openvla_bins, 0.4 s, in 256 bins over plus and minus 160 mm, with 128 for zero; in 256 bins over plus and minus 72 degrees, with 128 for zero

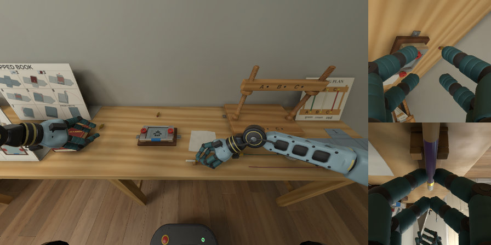R 73 151 515, -71 49 51, 0 72 -69, 3, tips 19 -9 131, 19 11 131, -19 6 130, -19 -5 130. L -348 39 456, 35 6 93, -47 -85 23, 25, tips 18 20 131, 19 -21 131, -19 -20 131, -19 20 131. Base. Head 0 46. Camera 1335, 0 -69 -72

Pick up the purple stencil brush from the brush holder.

128 128 128 128 128 128 24 128 117 132 128 144 133 128 141 133 128 115 133 128 128 128 128 128 128 57 128 128 128 128 128 128 128 128 128 128 128 128 128 128 128 128 128
